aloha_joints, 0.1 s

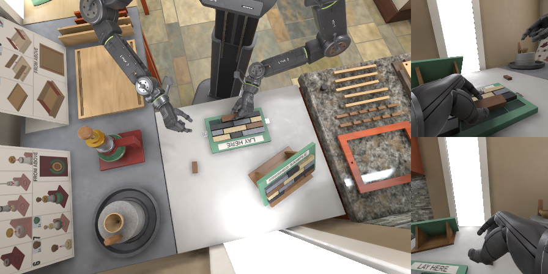R joints 43 50 -79 103 -8 2 114, 477 -38 179, -4 81 -58, 91 27 31, 19, tips 12 17 104, 13 62 105, 5 37 62, -9 34 56, -18 33 50. L joints -14 38 -55 112 -66 -53 136, 337 107 49, 53 -43 -73, -83 -45 -34, 9, tips 13 -25 104, 13 -54 105, 6 -37 53, -8 -34 48, -18 -34 44. Torso joints 923. Base. Camera 718 96 938, -27 -8 -96, -29 96 0
[-0.244, 0.671, -0.968, 1.963, -1.156, -0.923, 2.367, 0.11, 0.013, -0.025, 0.104, 0.013, -0.054, 0.105, 0.006, -0.037, 0.053, -0.008, -0.034, 0.048, -0.018, -0.034, 0.044, 0.755, 0.866, -1.375, 1.797, -0.148, 0.029, 1.992, 0.24, 0.012, 0.017, 0.104, 0.013, 0.062, 0.105, 0.005, 0.037, 0.062, -0.009, 0.034, 0.056, -0.018, 0.033, 0.050, 0.923, 0.000, 0.000, 0.000]

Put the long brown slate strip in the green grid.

[-0.244, 0.671, -0.967, 1.961, -1.155, -0.922, 2.368, 0.00, 0.014, -0.035, 0.101, 0.014, -0.045, 0.102, 0.006, -0.037, 0.053, -0.008, -0.034, 0.049, -0.018, -0.034, 0.044, 0.753, 0.866, -1.371, 1.804, -0.146, 0.016, 1.993, 0.24, 0.012, 0.017, 0.104, 0.012, 0.062, 0.106, 0.005, 0.037, 0.062, -0.009, 0.033, 0.056, -0.018, 0.033, 0.049, 0.923, 0.000, 0.000, 0.000]
